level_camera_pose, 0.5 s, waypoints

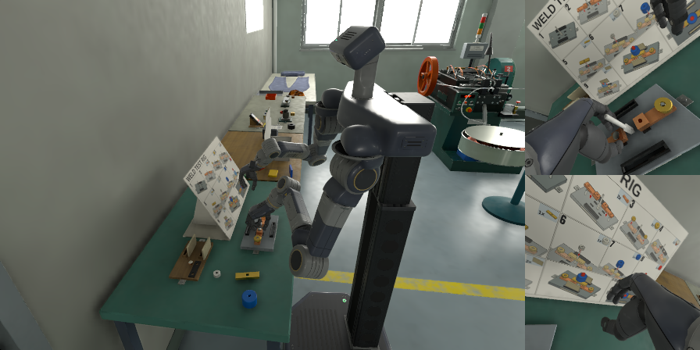R -76 691 1176, 0 100 0, -84 0 54, 31, tips 15 24 124, 23 70 126, 6 70 126, -10 40 66, -21 39 59. L -26 755 957, 0 100 0, 99 0 -14, 24, tips 15 -27 125, 23 -66 125, 7 -66 125, -10 -41 65, -21 -39 59. Base. Camera 805, -1 47 88, 100 2 0
R481673544500600500416500554031t500500500i500500500m500500500r500500500l500500500 L493689489500600500599500486024t500500500i500500500m500500500r500500500l500500500 B500500500

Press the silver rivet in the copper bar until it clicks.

Rt500501500 L490686489500600500599500486025t500501500l501500500
